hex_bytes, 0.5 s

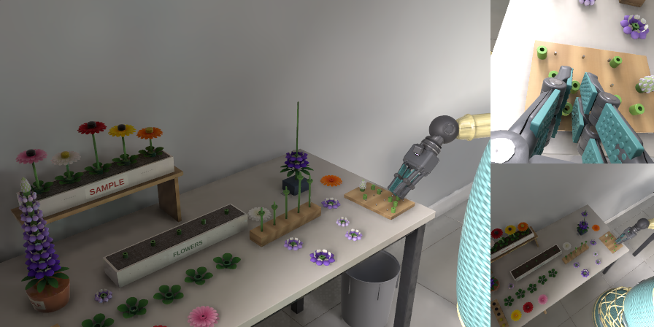R 452 814 1430, -62 71 -35, -49 0 87, 12. Camera 863, -1 45 89, 100 2 0

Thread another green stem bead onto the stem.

88882079F804809802E9A
